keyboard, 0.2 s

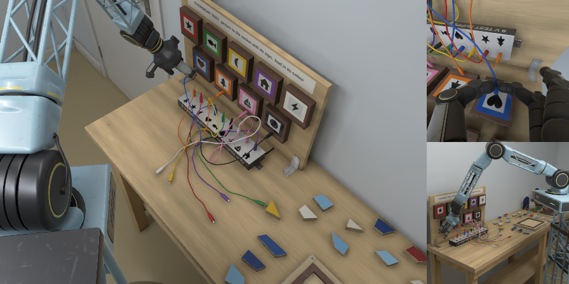R -91 1012 1074, 54 83 15, -60 25 76, 3, tips 0 -18 159, 30 95 176, 0 9 161, -30 94 176. Base. Camera 1156, 0 80 60, 100 0 0

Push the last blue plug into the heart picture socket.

> f19 w1 k4 j4 x3
